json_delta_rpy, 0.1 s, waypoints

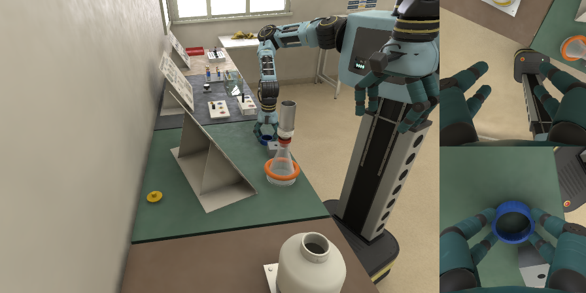R 315 -279 26, 0 0 -100, -71 70 0, 41, tips 19 -28 130, 19 30 131, -19 30 131, -19 -28 131. L 461 247 389, -2 0 -100, 2 -100 0, 64, tips 19 41 131, 19 -39 131, -19 -39 131, -19 39 131. Base. Camera 931 478 613, -38 -75 -54, -88 48 -6

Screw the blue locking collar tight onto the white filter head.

{"right": {"position": {"x": 2.3, "y": 2.1, "z": 61.0}, "rotation": {"roll": 0.1, "pitch": 0.0, "yaw": 9.6}, "grip": 0.24, "thumb": {"thumb_x": -1.0, "thumb_y": 27.6, "thumb_z": -10.8}, "index": {"index_x": 0.0, "index_y": -42.9, "index_z": -21.9}, "middle": {"middle_x": 0.0, "middle_y": -43.3, "middle_z": -21.4}, "ring": {"ring_x": 0.0, "ring_y": 41.8, "ring_z": -20.7}}, "left": {"position": {"x": -6.9, "y": -22.1, "z": -20.5}, "rotation": {"roll": -0.2, "pitch": 8.9, "yaw": 10.6}, "grip": 0.68, "thumb": {"thumb_x": 0.0, "thumb_y": 4.8, "thumb_z": 0.1}, "index": {"index_x": 0.0, "index_y": -7.2, "index_z": -0.5}, "middle": {"middle_x": 0.0, "middle_y": -7.2, "middle_z": -0.5}, "ring": {"ring_x": 0.0, "ring_y": 7.0, "ring_z": -0.5}}, "base": {"forward": -0.4, "left": 0.6, "turn_left": -0.1}}
